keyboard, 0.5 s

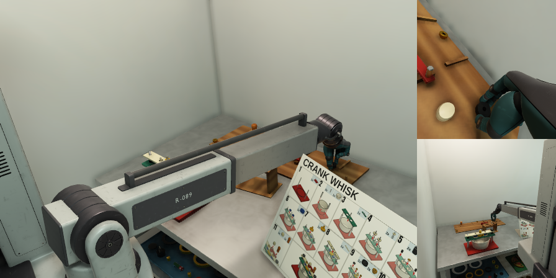R 348 816 1261, 0 100 0, 52 0 86, 22, tips 15 28 122, 24 64 123, 6 65 123, -8 30 74, -17 31 65. Base. Camera 1701, -5 47 88, 99 11 0

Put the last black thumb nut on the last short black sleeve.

> a3 r21 q1 x15 thumb 0 2 -1 ring 0 -1 -5 little 0 -1 -4
